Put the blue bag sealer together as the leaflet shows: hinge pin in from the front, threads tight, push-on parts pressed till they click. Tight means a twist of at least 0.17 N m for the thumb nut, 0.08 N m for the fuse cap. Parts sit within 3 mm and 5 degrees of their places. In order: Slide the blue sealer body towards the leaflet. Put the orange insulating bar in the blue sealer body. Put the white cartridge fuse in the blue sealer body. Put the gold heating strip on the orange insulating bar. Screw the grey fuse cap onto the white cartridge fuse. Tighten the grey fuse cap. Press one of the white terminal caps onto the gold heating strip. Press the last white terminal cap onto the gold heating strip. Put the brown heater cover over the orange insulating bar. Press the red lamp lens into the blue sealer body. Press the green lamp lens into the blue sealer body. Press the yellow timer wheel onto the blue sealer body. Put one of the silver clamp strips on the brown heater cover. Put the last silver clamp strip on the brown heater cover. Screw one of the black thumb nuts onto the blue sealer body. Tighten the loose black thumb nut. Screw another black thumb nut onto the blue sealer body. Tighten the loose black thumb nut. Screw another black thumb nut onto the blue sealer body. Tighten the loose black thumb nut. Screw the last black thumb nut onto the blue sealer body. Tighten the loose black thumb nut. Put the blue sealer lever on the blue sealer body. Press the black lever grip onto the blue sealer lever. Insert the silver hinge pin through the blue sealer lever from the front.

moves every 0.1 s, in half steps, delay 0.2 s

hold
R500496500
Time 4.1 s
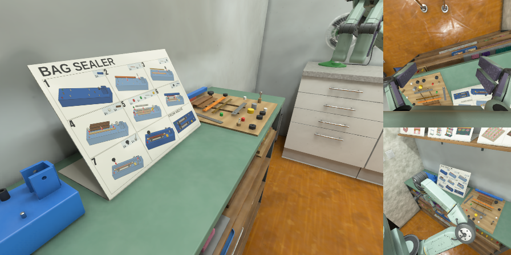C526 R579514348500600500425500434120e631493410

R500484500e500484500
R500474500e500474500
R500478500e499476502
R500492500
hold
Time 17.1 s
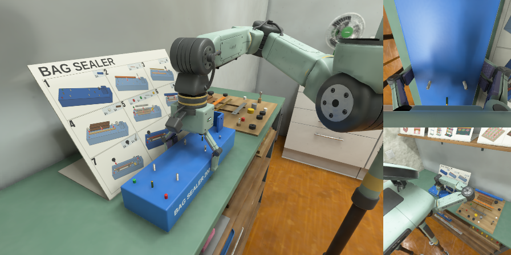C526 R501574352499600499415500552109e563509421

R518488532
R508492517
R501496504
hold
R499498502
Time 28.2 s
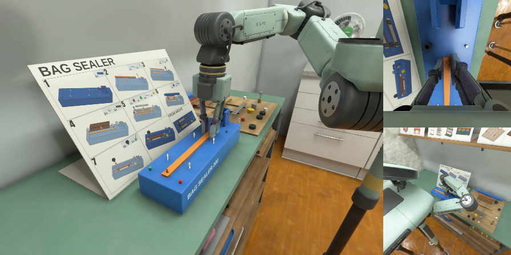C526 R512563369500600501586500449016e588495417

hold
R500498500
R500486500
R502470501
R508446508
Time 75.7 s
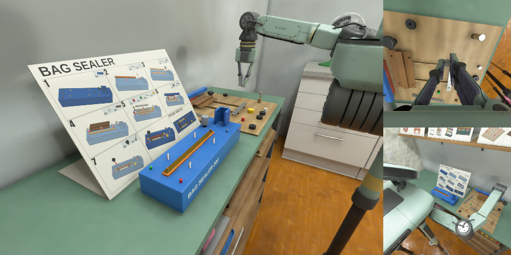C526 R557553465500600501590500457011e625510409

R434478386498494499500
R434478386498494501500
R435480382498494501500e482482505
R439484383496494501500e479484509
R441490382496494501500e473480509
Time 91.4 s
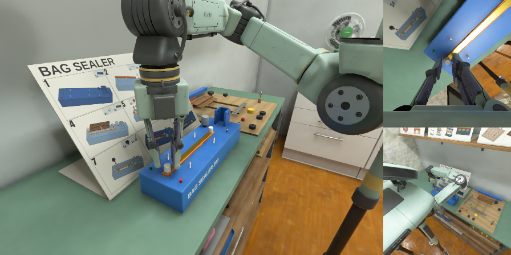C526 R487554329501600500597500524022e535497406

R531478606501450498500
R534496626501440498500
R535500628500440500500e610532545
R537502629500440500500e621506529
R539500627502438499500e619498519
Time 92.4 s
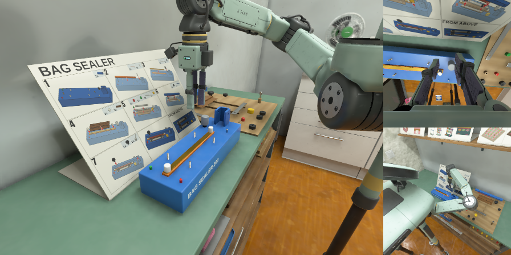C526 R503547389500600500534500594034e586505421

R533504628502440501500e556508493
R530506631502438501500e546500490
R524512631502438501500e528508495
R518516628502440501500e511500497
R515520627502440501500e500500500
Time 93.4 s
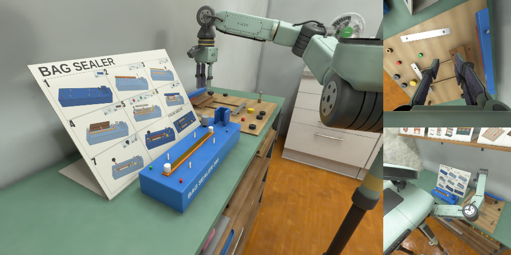C526 R514553457500600499431501573034e595511421

R502550569502468501500
R499550535504484501500
R497538512
R498524499
hold
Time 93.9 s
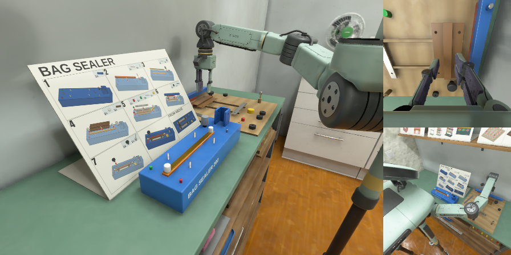C526 R515564472499600499415500553034e589517423

hold
hold
hold
R498516501499498498500
R498532501
R498540501
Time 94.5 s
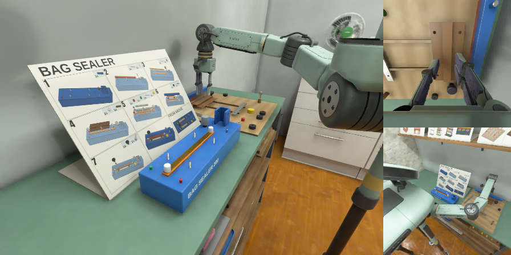C526 R515566472500600500415500553034e589518423

R500536500
R501522498
hold
hold
R500500500500500500466
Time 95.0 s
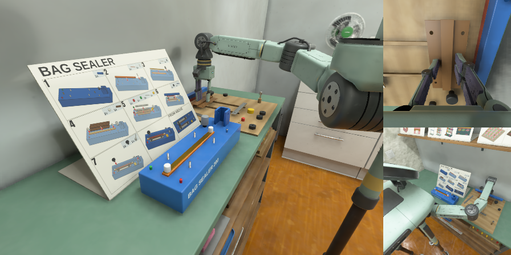C526 R515573472501600500415501553034e590522424

hold
hold
hold
hold
hold
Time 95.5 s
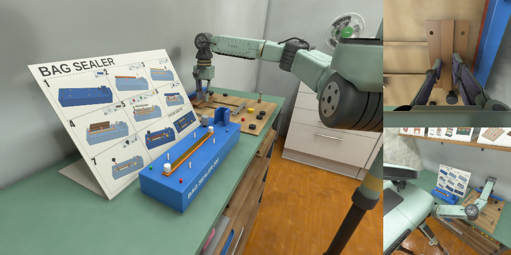C526 R515573472501600500415501552022e590522424

hold
hold
hold
hold
R499484502
R500464500
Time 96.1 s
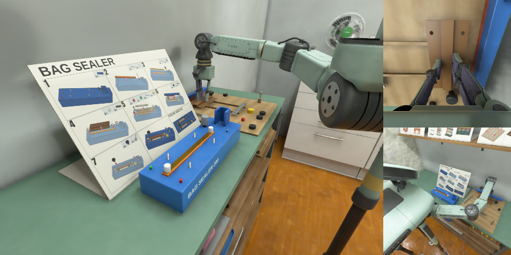C526 R515573472501600500415501552021e590522424

R506434487
R512414470
R527416441
R540436409e572444472
R551454392e589448464
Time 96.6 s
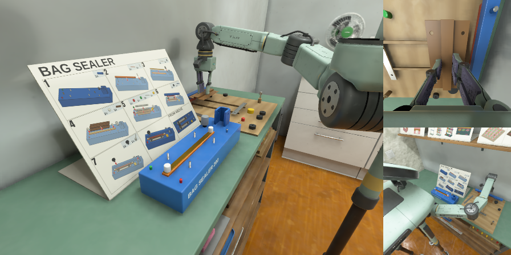C526 R516559468500600500415500553021e594513422

R554462382
R549468377
R537474373
R518478368
R498482366
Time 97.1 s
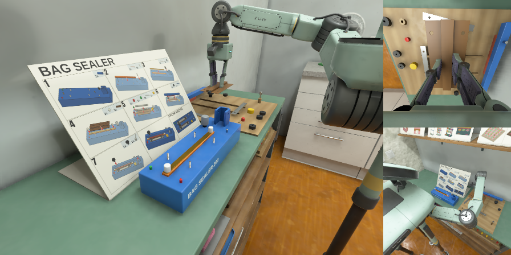C526 R529548439500600501415500552021e615503412

R474490370
R456496374e464484511
R447500375
R442500374
R443500376e420474517
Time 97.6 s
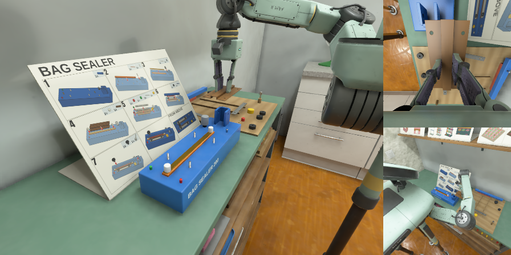C526 R524544405501600500415501553021e611498412

R443500376e403496527
R441500376e386504529
R442500374e369512524
R443502378e362510511
R447506384e361510499
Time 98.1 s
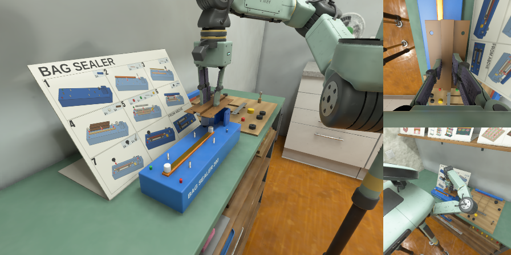C526 R510544373501600500415501553021e584494417

R459528410e394508493
R472550438e429512495
R486554469
R495544488
R500524500
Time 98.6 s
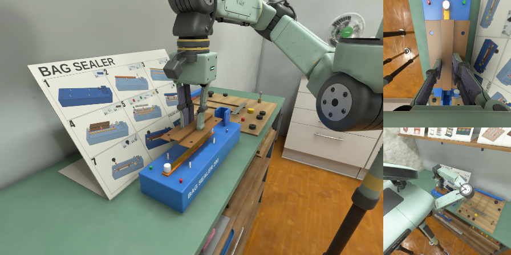C526 R500551349501600500415501552021e559497416

hold
hold
hold
hold
R499508498
R499516498502498501500
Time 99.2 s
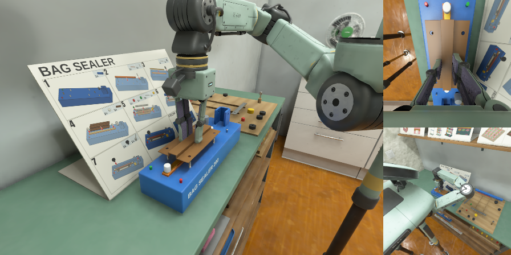C526 R499556349501600500415501552021e559498417

R499518498
R501516498
hold
R502508501
hold
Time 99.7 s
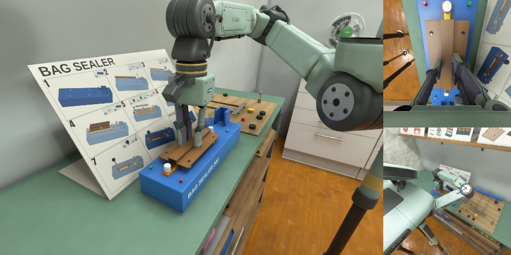C526 R499558349500600500414500552021e558499417

hold
R500502500
R500496500
R500490500
R500486500
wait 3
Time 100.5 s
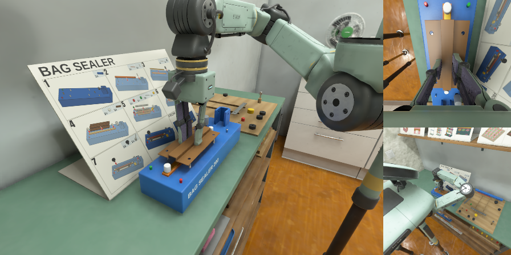C526 R499556349500600500414500552021e559498416

R502504501
R502510501500502500500
R502514501
R500514500
hold
R501502498
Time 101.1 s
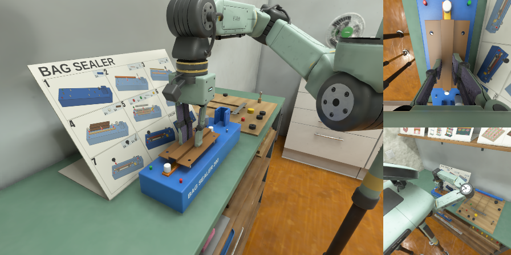C526 R500559349501600500415500552021e559499417

hold
hold
hold
R500506500
R500512500
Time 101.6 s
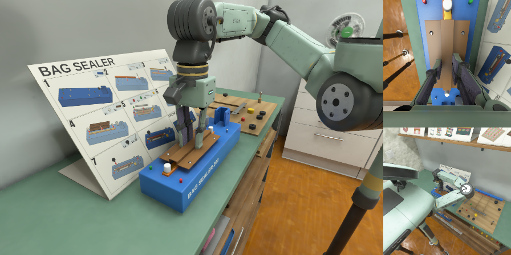C526 R500559349500600501415500552021e559499417

R500514500
R498512499
R498508499
R500504500500500500510
R500500500500500500509
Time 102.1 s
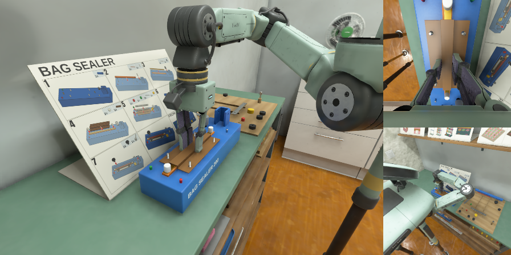C526 R500562349501600500415500552021e558500417

R500500500
hold
R500498500
R500486500
R501470502
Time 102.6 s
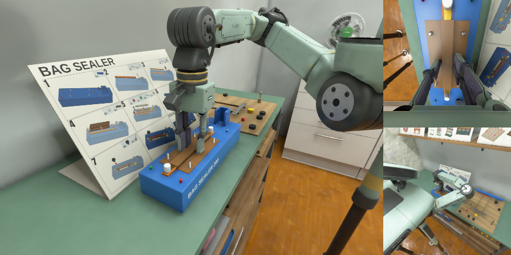C526 R500562349501600500415500552030e558500417

R506444510
R516428523498500499495
R537440552
R554462581
R566484597
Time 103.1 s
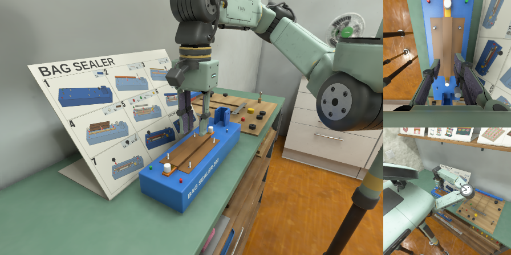C526 R503549354500600500415500552026e567497418

R569496602e626542510
R572502605e638522491
R572502605e641498471
R572500605e631498462
R572502605e616500455
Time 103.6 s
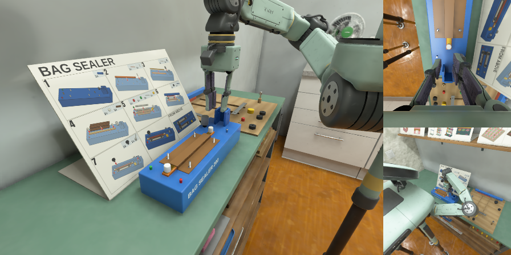C526 R521547381500600499415501552025e601504418

R573504603e602506454
R575506604e596500448
R574510599502500501500e581500448
R575520598e569510455
R560540577e552504461
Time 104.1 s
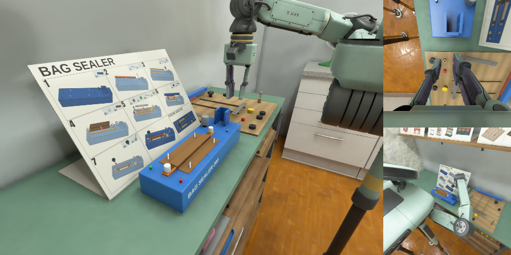C526 R540548408500600499415500552025e628505405

R545560556e539510471
R525568530e522520487
R511566513
R503556505
R500538500
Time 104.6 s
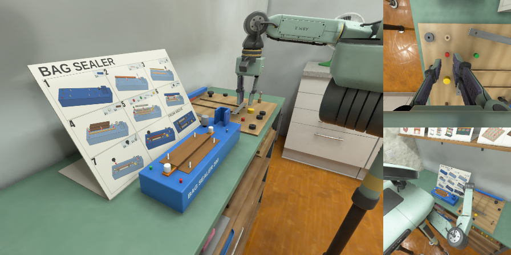C526 R550562421500600499415500552025e637510400

R501520498
hold
hold
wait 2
R498516499
R498530501
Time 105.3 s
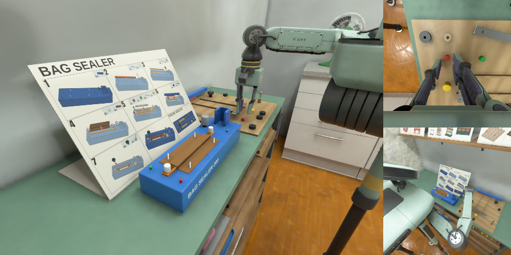C526 R550567421500600500415500552025e638513400

R498538501
R500534500
R500520500
hold
R500500500
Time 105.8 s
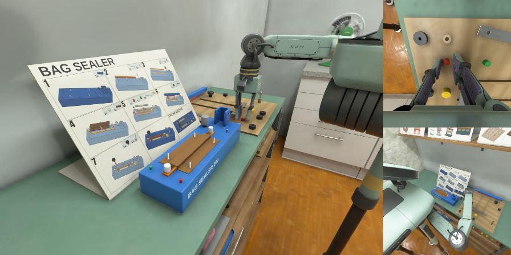C526 R550575421500600500415500552025e638516401

R500500500500500500475
hold
R500500500
hold
hold
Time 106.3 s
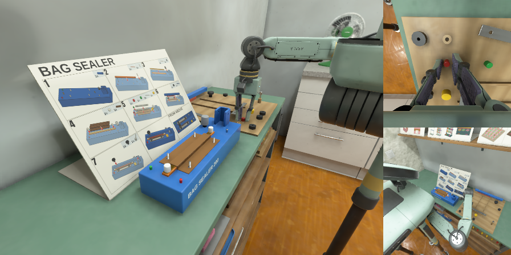C526 R550575421500600500415500552014e638516401

hold
hold
hold
hold
hold
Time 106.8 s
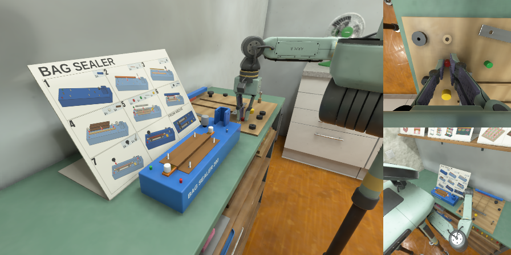C526 R550575421500600500415500552011e638516401

R500484500
R500466500
R500438500
R500416500
R496402493
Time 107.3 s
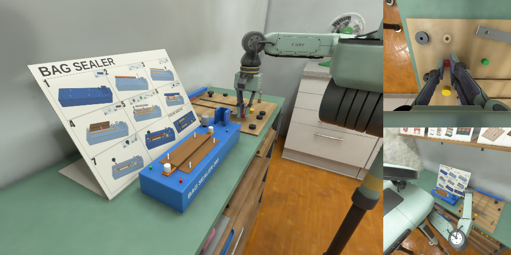C526 R550568421500600500415500552011e638513400

R489402480500500500500
R470420450
R454444419
R442470397e457450513
R435486389e447456520
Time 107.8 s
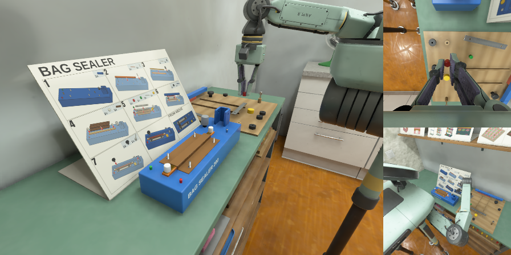C526 R544546411500600501415500552011e633501400

R435492384e429480540
R433496382e410498554
R433498382e396496554
R435500384e380496550
R433500384e360504548
